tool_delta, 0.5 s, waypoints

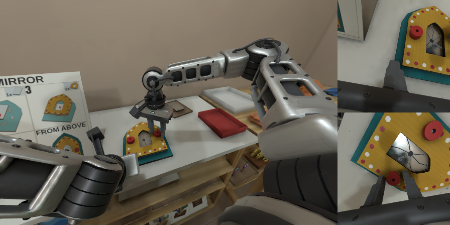R -45 299 337, 0 100 0, -92 -1 38, 38. L -148 320 214, -21 74 64, 95 0 32, 0. Base. Head -37 32. Camera 343, 0 53 85, 100 0 0

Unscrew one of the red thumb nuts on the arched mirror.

R499500500500500537462 L498500502500499500500
